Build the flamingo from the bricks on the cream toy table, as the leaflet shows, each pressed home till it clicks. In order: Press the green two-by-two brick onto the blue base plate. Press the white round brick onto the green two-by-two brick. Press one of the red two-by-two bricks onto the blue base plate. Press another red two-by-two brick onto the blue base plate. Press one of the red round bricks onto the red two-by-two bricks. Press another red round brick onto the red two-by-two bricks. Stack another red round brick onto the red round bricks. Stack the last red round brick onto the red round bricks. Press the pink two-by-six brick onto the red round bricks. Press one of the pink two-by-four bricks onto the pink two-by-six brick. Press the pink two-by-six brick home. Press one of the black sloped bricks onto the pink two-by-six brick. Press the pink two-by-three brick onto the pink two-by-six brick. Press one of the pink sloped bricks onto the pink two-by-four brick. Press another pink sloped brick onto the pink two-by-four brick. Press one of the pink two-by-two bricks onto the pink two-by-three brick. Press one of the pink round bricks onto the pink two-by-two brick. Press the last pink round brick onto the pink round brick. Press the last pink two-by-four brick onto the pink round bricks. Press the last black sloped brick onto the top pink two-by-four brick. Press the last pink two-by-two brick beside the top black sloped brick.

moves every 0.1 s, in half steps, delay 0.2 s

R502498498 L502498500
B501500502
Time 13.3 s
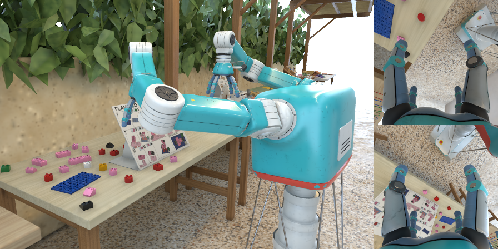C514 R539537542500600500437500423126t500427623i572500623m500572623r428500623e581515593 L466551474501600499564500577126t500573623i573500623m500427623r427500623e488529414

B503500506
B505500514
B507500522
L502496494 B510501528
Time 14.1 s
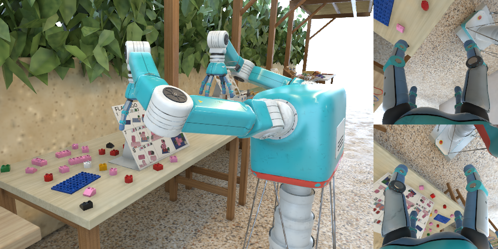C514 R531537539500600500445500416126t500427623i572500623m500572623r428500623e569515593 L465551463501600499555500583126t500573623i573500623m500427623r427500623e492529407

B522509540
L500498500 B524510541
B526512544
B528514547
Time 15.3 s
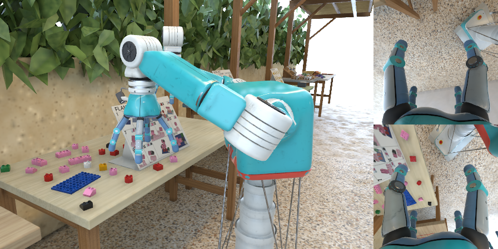C514 R488537501500600500505500400126t500427623i572500623m500572623r428500623e489515568 L480551401501600500496500600126t500573623i573500623m500427623r427500623e535529372

B538532561
B538535559
B537537558
B535539556
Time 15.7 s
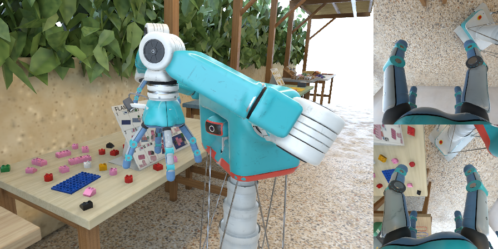C514 R477537479500600500530500405126t500427623i572500623m500572623r428500623e461515545 L494551381501600500471500596126t500573623i573500623m500427623r427500623e554529366

L502498500 B533541553
B532543549
B530545547
B528546543
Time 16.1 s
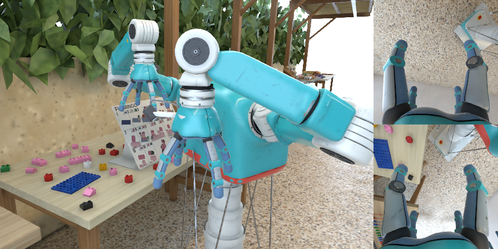C514 R471537458500600500551500414126t500427623i572500623m500572623r428500623e440515517 L510551366501600500450500586126t500573623i573500623m500427623r427500623e572529366

B526549537
B523550532
L500498500 B521552529
B519554523
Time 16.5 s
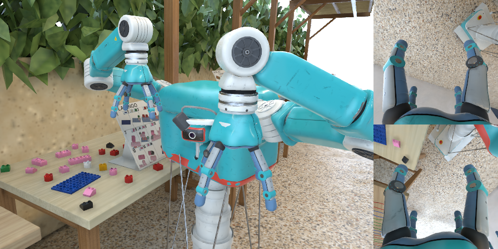C514 R469537439500600500566500425126t500427623i572500623m500572623r428500623e427515491 L525551356501600500434500575126t500573623i573500623m500427623r427500623e587529368

B515555517
R500498500 B512556512
L502496502 B510558505
B507559498
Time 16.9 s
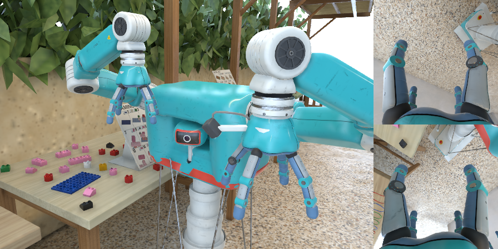C514 R470537425500600500576500434126t500427623i572500623m500572623r428500623e422515471 L536551351501600501425500566126t500573623i573500623m500427623r427500623e596529371

B503560492
L502496504 B499561486
hold
hold
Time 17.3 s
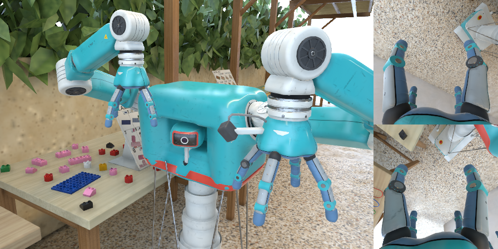C514 R470537420500600500579500438126t500427623i572500623m500572623r428500623e419515461 L540551348501600501422500562126t500573623i573500623m500427623r427500623e600529372

hold
hold
hold
hold
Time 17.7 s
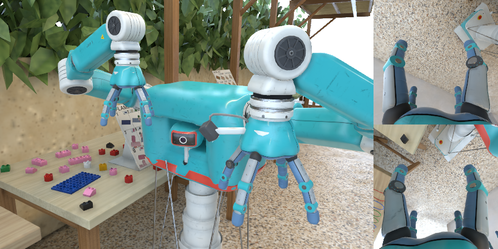C514 R468537422500600500576500435126t500427623i572500623m500572623r428500623e418515465 L535551348501600501424500565126t500573623i573500623m500427623r427500623e595529368

hold
hold
hold
hold
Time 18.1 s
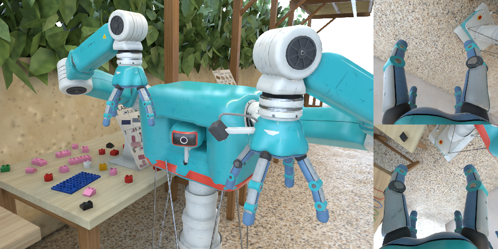C514 R469537421500600500577500436126t500427623i572500623m500572623r428500623e419515463 L536551348501600501423500564126t500573623i573500623m500427623r427500623e597529370

Ri502500499r498500499 B500500504
R504498500i508500496r492500496 L506496502
R498500496i516500491r484500491 L500500498
R508496498500498500500i516500491r484500491 L514498503500498500500
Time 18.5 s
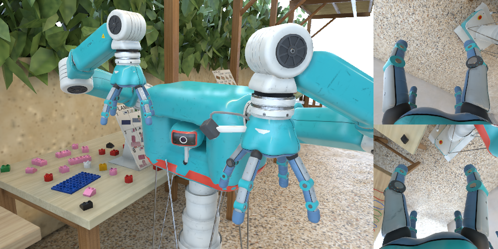C514 R467536422500600500575500434126t500427623i573500623m500572623r427500623e418515465 L532551347500600500425500567126t500573623i573500623m500427623r427500623e594529368

R510492505i515500490r485500490 L510494507
R498498502500500500500i511500492r489500492 L494496500500500500500
R494500498
hold
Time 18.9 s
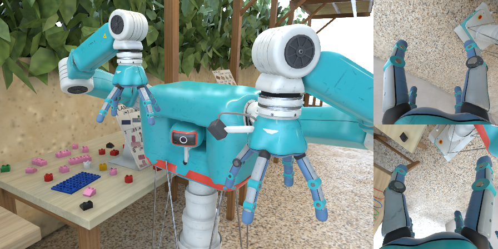C514 R469537422500600500577500436126t500427623i591500612m500572623r409500612e419515463 L536551348501600500423500564126t500573623i573500623m500427623r427500623e597529370

L502496504
R493492510500504500500t500508500m500492500 L498498502
R475484517500510500500t500512500m500488500e475480523 L496500498500502500500
R457484528500516500500t500511500m500489500e456460546
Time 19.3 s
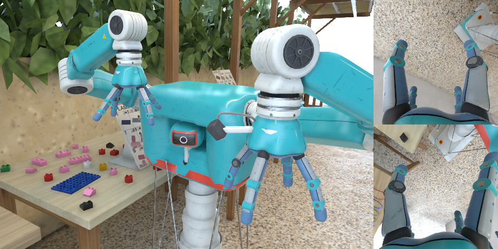C514 R468537422500600500577500436126t500428623i597500608m500572623r403500608e419515464 L536551348501600501423500564126t500573623i573500623m500427623r427500623e596529370

R442494541500520500500t500508499m500490499e441456565
R431506548500524500500t500506500m500490500e434460580
R421514552500526500500t500505500m500489500e433464592
R417520555500528500500t500506500m500488500e437480592 L502496502
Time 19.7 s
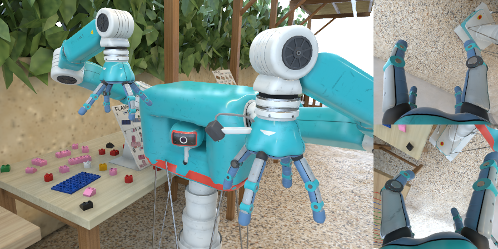C514 R458535428500600500568500427102t500442623i597500608m500557623r403500608e410508473 L536551348501600501424500565126t500573623i573500623m500427623r427500623e596529370

R415524557500530500500t500507500m500489500e441502585
R415526557500530500500t500508500m500489500e442518583
R413526557500528500500t500508500m500488500e449522585
R415526557500528500500t500508500m500489500e457522587
